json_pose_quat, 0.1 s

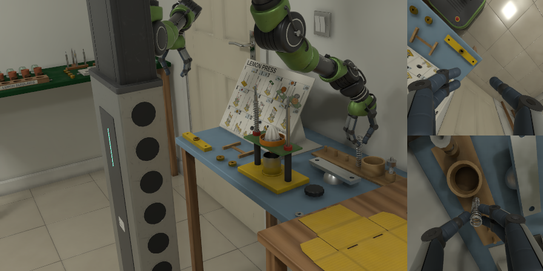R 600 -118 100, 0 0 -100, -97 26 0, 13, tips 0 -16 146, 12 13 147, -12 14 147. L 222 448 280, 0 0 -100, -62 78 0, 49, tips 0 33 145, 12 -32 146, -12 -32 146. Base. Camera -492 -1212 732, 41 84 -37, 89 -46 -7
{"right": {"position": [0.600, -0.118, 0.100], "rotation": [0.000, 0.610, -0.792, 0.002], "gripper": 0.013, "thumb": [0.000, -0.016, 0.146], "index": [0.012, 0.013, 0.147], "middle": [-0.012, 0.014, 0.147]}, "left": {"position": [0.222, 0.448, 0.280], "rotation": [0.001, 0.328, -0.945, -0.001], "gripper": 0.049, "thumb": [0.000, 0.033, 0.145], "index": [0.012, -0.032, 0.146], "middle": [-0.012, -0.032, 0.146]}, "base": [0.000, 0.000, 0.000]}

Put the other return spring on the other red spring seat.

{"right": {"gripper": 0.000, "thumb": [0.000, -0.015, 0.145], "index": [0.012, 0.011, 0.147], "middle": [-0.012, 0.010, 0.147]}, "left": {"thumb": [0.000, 0.033, 0.146]}}
